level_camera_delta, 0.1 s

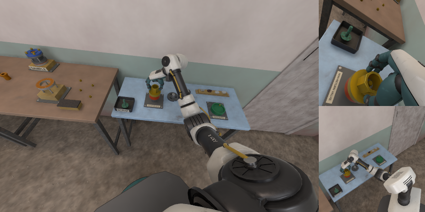R 13 532 536, 0 100 -1, -96 0 28, 45, tips 7 16 124, 26 74 125, 6 78 125, -10 42 57, -22 42 51. Base. Head -30 45. Camera 655, 6 80 60, 100 -8 0

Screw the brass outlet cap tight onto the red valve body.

R500500501501497500517t506493501i498510500m500508500r500498505l500498505 B500500500
